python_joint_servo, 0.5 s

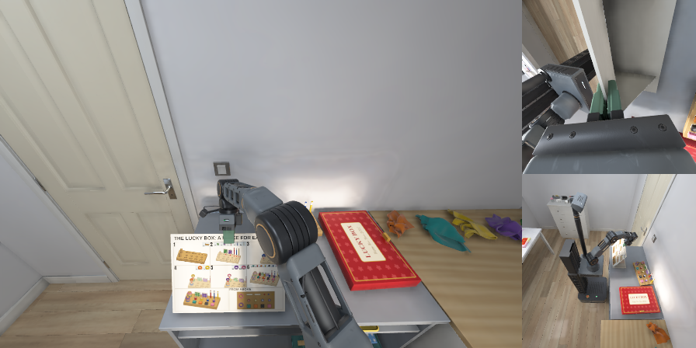R joints -31 42 72 14 92 -63, 445 287 263, -49 -1 -87, 87 2 -49, 3. Torso joints 578. Base. Camera 30 168 807, 85 1 -53, 1 -100 0
arm.servo_j([-0.545, 0.733, 1.259, 0.248, 1.606, -1.096])
arm.gripper.move(0.003)
torso.move(0.578)
base.move(0.000, 0.000, 0.000)

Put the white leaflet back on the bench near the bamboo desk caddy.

arm.servo_j([-0.345, 0.699, 1.303, 0.158, 1.637, -1.275])
